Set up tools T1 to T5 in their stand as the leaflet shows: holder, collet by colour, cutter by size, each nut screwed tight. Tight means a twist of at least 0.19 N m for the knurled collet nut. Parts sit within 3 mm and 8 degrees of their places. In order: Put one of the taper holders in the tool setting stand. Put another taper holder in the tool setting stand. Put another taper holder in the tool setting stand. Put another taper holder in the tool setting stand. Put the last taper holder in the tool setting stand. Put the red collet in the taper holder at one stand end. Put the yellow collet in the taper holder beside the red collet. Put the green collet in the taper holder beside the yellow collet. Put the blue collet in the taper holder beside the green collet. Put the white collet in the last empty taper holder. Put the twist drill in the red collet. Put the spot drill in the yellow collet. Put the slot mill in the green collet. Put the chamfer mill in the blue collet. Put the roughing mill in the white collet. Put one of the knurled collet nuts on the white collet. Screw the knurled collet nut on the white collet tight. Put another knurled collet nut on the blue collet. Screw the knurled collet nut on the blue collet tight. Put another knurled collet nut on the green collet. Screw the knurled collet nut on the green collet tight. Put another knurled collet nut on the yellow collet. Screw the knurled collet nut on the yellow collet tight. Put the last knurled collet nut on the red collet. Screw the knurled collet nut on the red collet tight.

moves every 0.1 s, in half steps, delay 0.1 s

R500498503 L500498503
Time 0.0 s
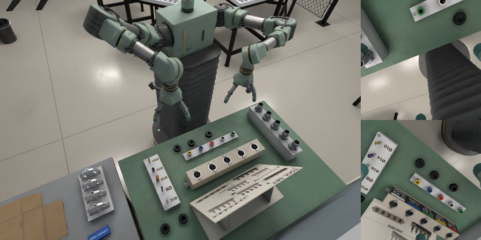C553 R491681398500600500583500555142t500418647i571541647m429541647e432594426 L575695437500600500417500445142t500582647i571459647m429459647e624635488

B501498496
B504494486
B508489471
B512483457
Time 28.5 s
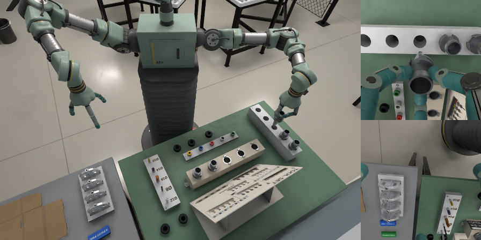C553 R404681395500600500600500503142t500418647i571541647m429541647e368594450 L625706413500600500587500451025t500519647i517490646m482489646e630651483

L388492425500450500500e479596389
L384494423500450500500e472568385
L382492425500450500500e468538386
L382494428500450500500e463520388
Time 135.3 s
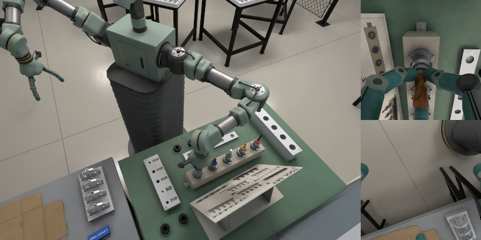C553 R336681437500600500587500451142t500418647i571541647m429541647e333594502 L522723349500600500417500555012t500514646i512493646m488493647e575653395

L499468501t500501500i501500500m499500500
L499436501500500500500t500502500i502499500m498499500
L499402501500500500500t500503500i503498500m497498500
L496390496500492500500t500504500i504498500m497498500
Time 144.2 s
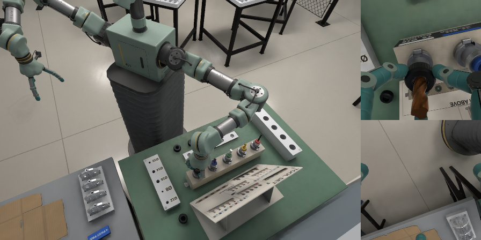C553 R336681437500600500587500451142t500418647i571541647m429541647e333594502 L522725349500600500578500562035t500525646i523486646m478488647e574655395

L500498503499612501500
L500498503499626501500
L500498503500630500500i490507496m513506495
L500498503500632500500
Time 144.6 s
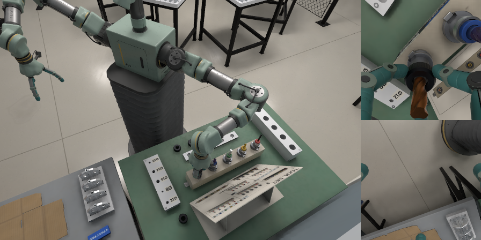C553 R336681437500600500587500451142t500418647i571541647m429541647e333594502 L522725349500600500600500496035t500525646i523486646m478488647e575654395

L500498503500632500500
L501498504500632500500
L501498504500630500500t500494498m514505494
L503498503500630500500
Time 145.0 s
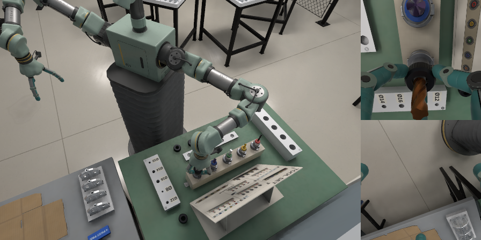C553 R336681437500600500587500451142t500418647i571541647m429541647e333594502 L522725349500600500574500433035t500525646i523486646m478488647e575654395

L503498503500632500500
L503498503500632500500
L503498503499632499500
L503498503499632499500
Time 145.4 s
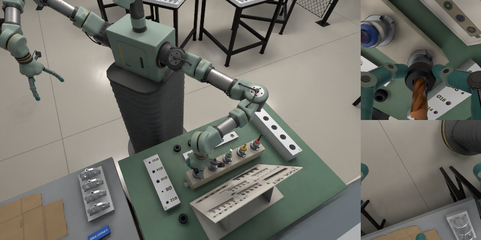C553 R336681437500600500587500451142t500418647i571541647m429541647e333594503 L522725349500600500494500400035t500525646i522486646m478488647e575654395

L503498503500632500500
L504498501500630500500
L503498500500630500500
L503498500499632499500
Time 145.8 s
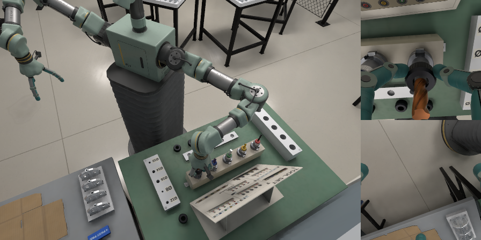C553 R336681437500600500587500451142t500418647i571541647m429541647e333594503 L522726349499600500425500434035t500526646i523487646m478488646e575654395

L503498500499632499500
L503498500499632499500
L503498500500632500500
L503498500500632500500
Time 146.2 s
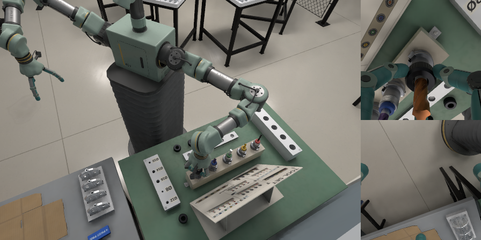C553 R336681437500600500587500451142t500418647i571541647m429541647e333594502 L522726350500600500400500508035t500526646i523487646m478488646e575654395

L501498501499632499500
L500498500499630499500
L500498500499632499500
L500498500500632500500
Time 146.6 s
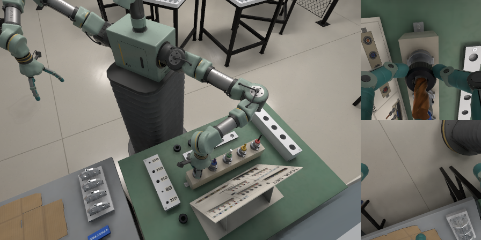C553 R336681437500600500587500451142t500418647i571541647m429541647e333594502 L522726349500600500436500576035t500526646i523487646m479488646e574655395

L501498501500624500500
L501498501500588500500
hold
hold
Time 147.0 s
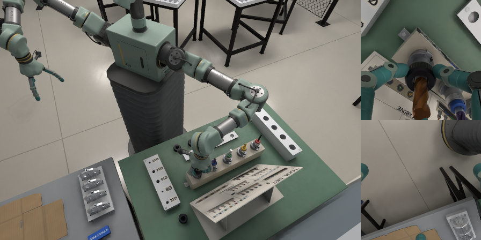C553 R336681437500600500587500451142t500418647i571541647m429541647e333594502 L522726349500600500488500599035t500526646i523487646m479488646e574655395

L500498503
hold
Lt500495498i492504497m510503496
Lt500498500i497502499m504501499
L500500503500494500500t500501500i501500500m499500500
L500500503500476500500t500502500i502499500m498499500
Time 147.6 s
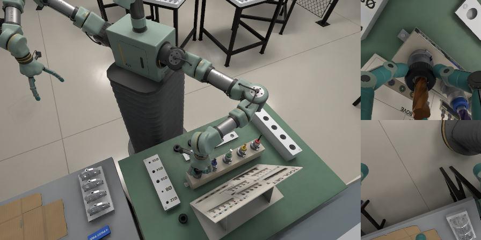C553 R336681437500600500587500451142t500418647i571541647m429541647e333594502 L522726349500600500488500599037t500526646i524486647m478487647e574655395

L500500503500452500500t500503500i503498500m497499500
L500498503500418500500t500504500i503498500m497498500
L500496503499390499500
L500496503499370499500m497498500
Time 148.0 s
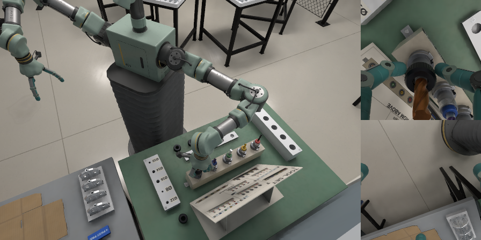C553 R336681437500600500587500451142t500418647i571541647m429541647e333594502 L522726349500600500448500586045t500531646i527485647m475486647e574655395

L500498503499364499500t500501500
L500498503499362501500m498499500
L500498503499364501500
L500496503499364501500
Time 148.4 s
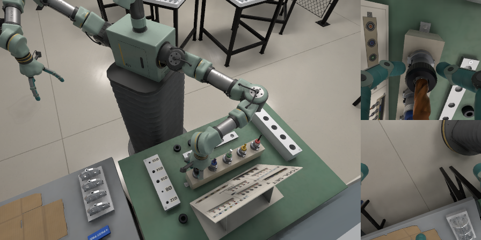C553 R336681437500600500587500451142t500418647i571541647m429541647e333594502 L522726349500600500402500520047t500532646i528484647m472484647e575655395

L500498503500364500500
L500498503500362500500
L499498501500362500500
L500498503500364500500
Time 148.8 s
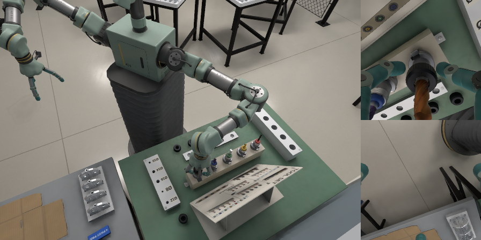C553 R336681437500600500587500451142t500418647i571541647m429541647e333594502 L522726349500600500419500441048t500532646i528484647m472484647e575655395

L500498503500364500500
L500496503500364500500
L500496503500362500500
L500498503500362500500
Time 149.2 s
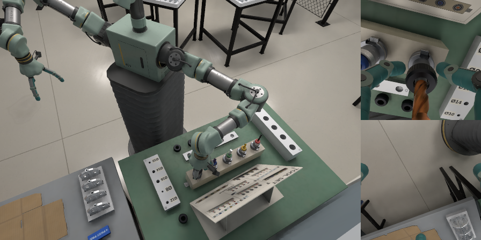C553 R336681437500600500587500451142t500418647i571541647m429541647e333594502 L522726349500600500488500401048t500532646i528484647m472484647e575655395

L500498503500362500500
L500498503500364500500
L500498503500364500500e499500496
L500498503500364500500
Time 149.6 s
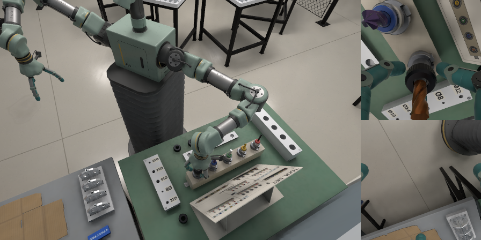C553 R336681437500600500587500451142t500418647i571541647m429541647e333594502 L522726349500600500565500424048t500532646i528484647m472484647e575655395

L500496503500362500500
L500498503500362500500
L500498503500364500500
L500498503500364500500
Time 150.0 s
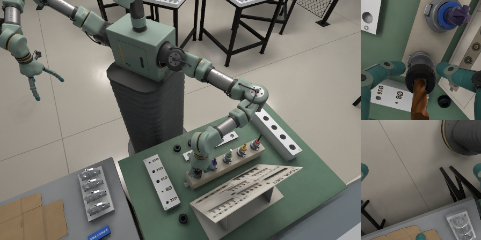C553 R336681437500600500587500451142t500418647i571541647m429541647e333594502 L522726349500600500600500497048t500532646i528484647m472484647e575655395

L500496503500372500500
L500498503500408500500
hold
hold
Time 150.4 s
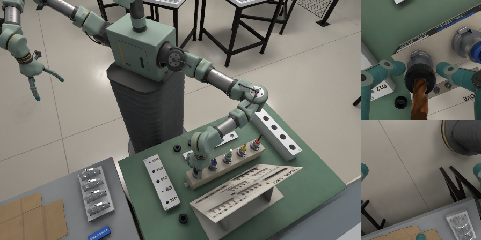C553 R336681437500600500587500451142t500418647i571541647m429541647e333594502 L522726349500600500584500554048t500532646i528484647m472484647e574655395

L500496503500498500500
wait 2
L500498500t500497501i496502500m504502500
L500498500500504500500t500496501i495502500
L500498500500524500500t500495500i495502500m505503500
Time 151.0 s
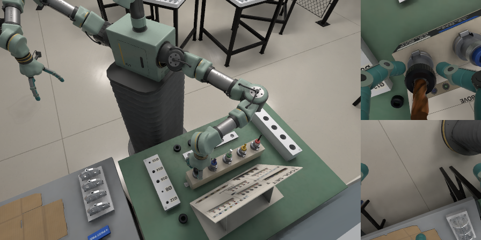C553 R336681437500600500587500451142t500418647i571541647m429541647e333594502 L522726349500600500584500554044t500530647i526485647m474485647e574655395

L500498503500550500500t500494500i495503500m505503500
L500498503500584500500t500494500i499501500m505503500
L500498503500612500500t500499499i498502499m501501499
L500498503500628500500t500495498i493505497m507503497
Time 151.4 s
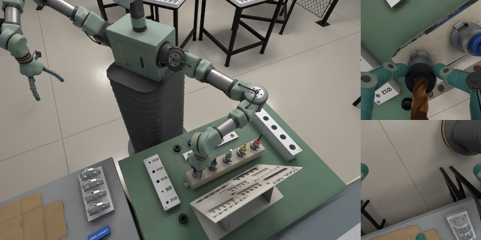C553 R336681437500600500587500451142t500418647i571541647m429541647e333594502 L522726349500600500597500524037t500526648i524486647m477487647e574655395

L500498503500634500500t500491496i488508495m512506495
L500496503500636500500
L500496503500636500500m512506495
L500496503500638500500t500491497i488508495m513506495
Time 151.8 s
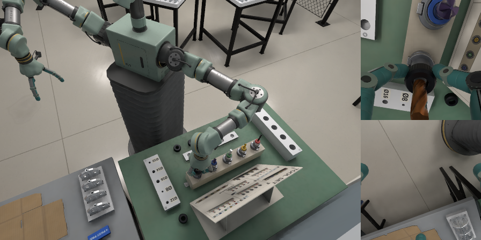C553 R336681437500600500587500451142t500418647i571541647m429541647e333594502 L522726349500600500584500446035t500525647i522486647m478488647e574655395

L500496503499636501500t500490496i487509494m513506494
L500496503499636501500t500489496i486509494m515507494
L500496503500636500500
L501496501500636500500
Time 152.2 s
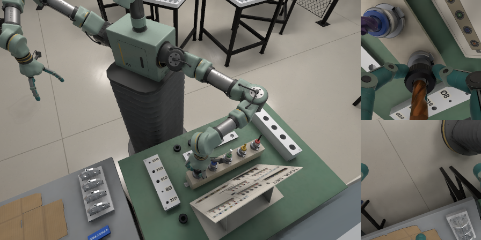C553 R336681437500600500587500451142t500418647i571541647m429541647e333594502 L522727349500600500518500402035t500525647i522486647m478488646e574655395

L501496501500636500500
L501496501499636501500
L500496503499636501500
L501496501500636500500
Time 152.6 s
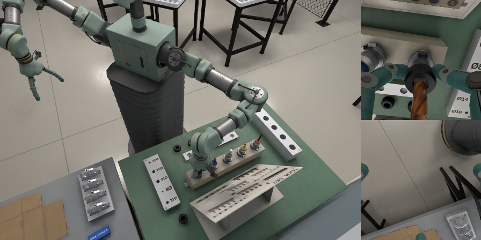C553 R336681437500600500587500451142t500418647i571541647m429541647e333594502 L522727349500600500440500420035t500525647i522486647m477488647e574655395

L501496501499638499500
L501496501499638499500t500491497i489508495m513506495
L500496503500636500500t500490496i488509494m515506494
L500496503500636500500t500489496i487509494
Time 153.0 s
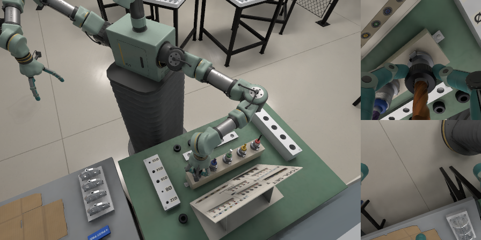C553 R336681437500600500587500451142t500418647i571541647m429541647e333594502 L522727349500600500401500490035t500525647i522486647m477488647e574655395

L501496501500636500500
L501496501500636500500
L501496501500636500500
L500496503500636500500
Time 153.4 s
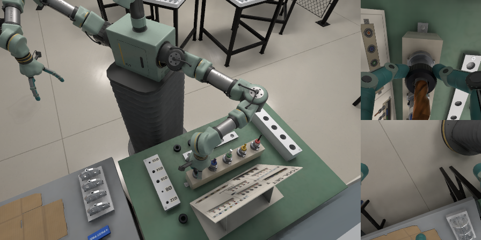C553 R336681437500600500587500451142t500418647i571541647m429541647e333594502 L522727349500600500425500566035t500525647i522487647m478488647e574655395

L500496503500630500500
L500496503500590500500
L500496503500546500500
L500496503500514500500
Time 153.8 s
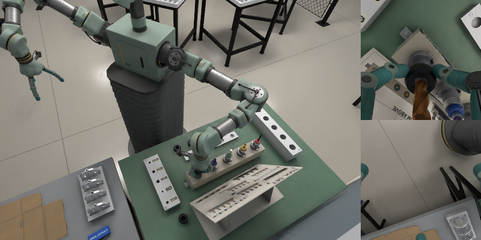C553 R336681437500600500587500451142t500418647i571541647m429541647e333594502 L522727349500600500483500599035t500525647i522487647m478488647e574655395

hold
hold
L500496503500498500500t500492497i490507496m512505496
L500496503500494500500t500497499i496502499m504502499
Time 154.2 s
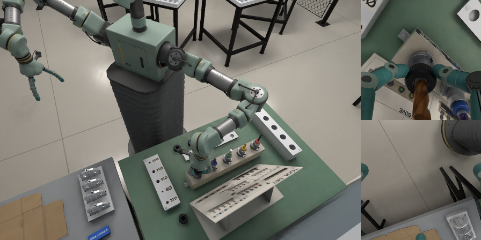C553 R336681437500600500587500451142t500418647i571541647m429541647e333594502 L522727349500600500486500599035t500525647i522487647m478487647e574655395

L500496503500476500500t500501500i501500500m499500500
L500496503500452500500t500502500i502499500m498499500
L500498503500418500500t500503500i502498500m497499500
L500498503500390500500t500504500i503497500m496498500
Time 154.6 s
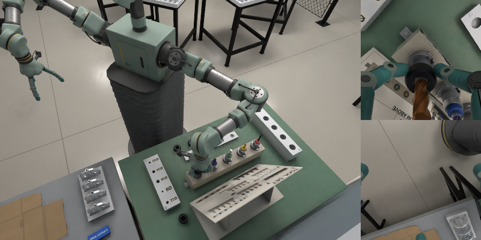C553 R336681437500600500587500451142t500418647i571541647m429541647e333594502 L522727349500600500462500592040t500528647i525486647m476486647e574655395

L500498503500372500500t500504500i504498500m496498500
L500496503500366500500
L500498503500364500500
L500498503500364500500
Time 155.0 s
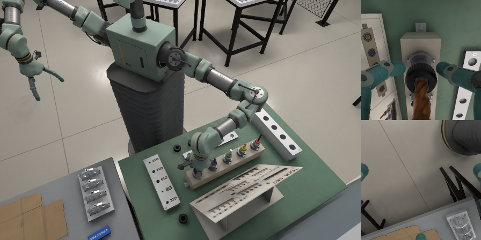C553 R336681437500600500587500451142t500418647i571541647m429541647e333594502 L522727349500600500407500538048t500532647i528484647m472484647e574655395

L500498503499364499500
L500496503499364499500
L500498503499364499500
L500496503499364501500
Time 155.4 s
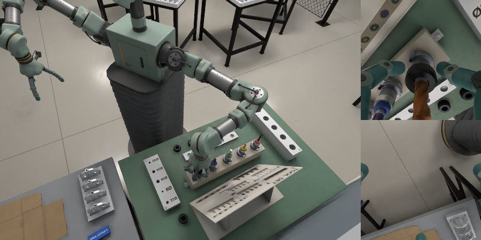C553 R336681437500600500587500451142t500418647i571541647m429541647e333594502 L522727349500600500409500458049t500532647i528484647m472484647e574656395

L500498503499366501500
L500496503500366500500
L500498503500364500500
L500496503500364500500
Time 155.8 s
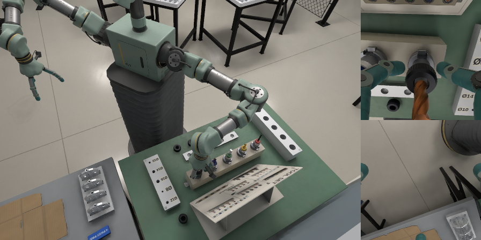C553 R336681437500600500587500451142t500418647i571541647m429541647e333594502 L522727349500600500469500405049t500532647i528484647m472484647e574656395

L500498503500364500500
L500498503500364500500
L501498501500364500500
L501496501500364500500
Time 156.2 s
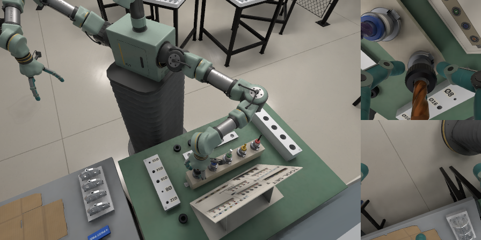C553 R336681437500600500587500451142t500418647i571541647m429541647e333594502 L522727349500600500548500412049t500532647i528484647m472484647e574656395

L500498503500364500500
L500496503500364500500
L500498503500364500500
L500498503500364500500e499502496
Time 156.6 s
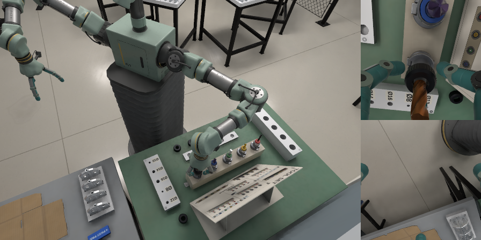C553 R336681437500600500587500451142t500418647i571541647m429541647e333594502 L522727349500600500597500476049t500532647i528484647m472484647e574656395

L500498503500364500500
L500496503500372500500
L500496503500410500500
hold
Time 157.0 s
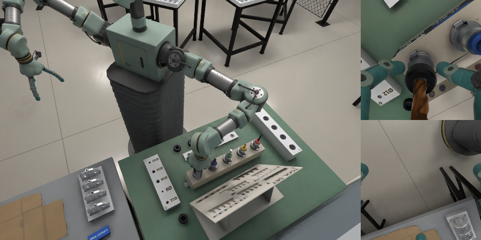C553 R336681437500600500587500451142t500418647i571541647m429541647e333594502 L522727349500600500588500548049t500532647i528484647m472484647e574656395

hold
L500498503500498500500
hold
Lt500495500i495503500m505502500
Lt500494500m505503500
